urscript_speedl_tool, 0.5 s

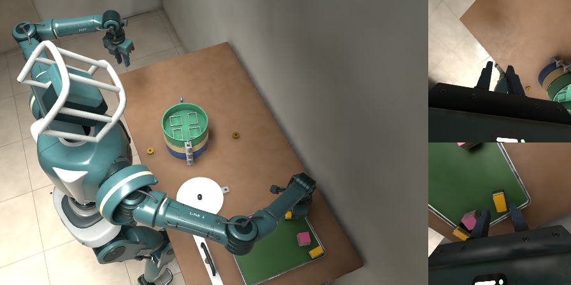R 267 1359 568, 0 100 0, 1 0 100, 39. L -382 1208 1153, 0 100 -1, 89 -1 -46, 28. Base. Camera 1435, -1 85 53, 100 1 0

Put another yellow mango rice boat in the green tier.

speedl(in_tool([0.001, 0.003, 0.065, -0.02, 0.01, -0.02]), a=5) # right
rq_move(164) # right
speedl(in_tool([0.000, 0.000, 0.000, 0.00, 0.00, 0.00]), a=5) # left
rq_move(191) # left
set_base([0.000, 0.000, 0.000])
